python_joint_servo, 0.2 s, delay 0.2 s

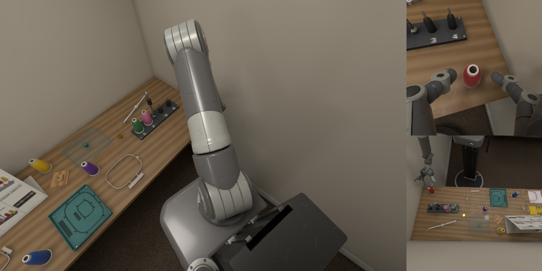R joints 17 54 -21 119 -29 -54 128, 599 -268 143, 69 -4 -72, -3 -100 3, 60, tips 0 -43 176, 30 125 157, 0 40 178, -30 124 157. Torso joints 906. Base. Head -36 58. Camera -5 116 981, 43 -31 -85, -59 -81 0
arm.servo_j([0.295, 0.945, -0.366, 2.079, -0.504, -0.949, 2.240])
arm.gripper.move(0.060)
arm.move_thumb(0.000, -0.043, 0.176)
arm.move_index(0.030, 0.125, 0.157)
arm.move_middle(0.000, 0.040, 0.178)
arm.move_ring(-0.030, 0.124, 0.157)
torso.move(0.906)
base.move(0.000, 0.000, 0.000)
head.move(-0.633, 1.015)

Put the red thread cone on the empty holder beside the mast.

arm.servo_j([0.285, 1.006, -0.359, 2.037, -0.463, -0.959, 2.236])
arm.gripper.move(0.051)
arm.move_thumb(0.000, -0.039, 0.176)
arm.move_index(0.030, 0.124, 0.158)
arm.move_middle(0.000, 0.036, 0.178)
arm.move_ring(-0.030, 0.123, 0.158)
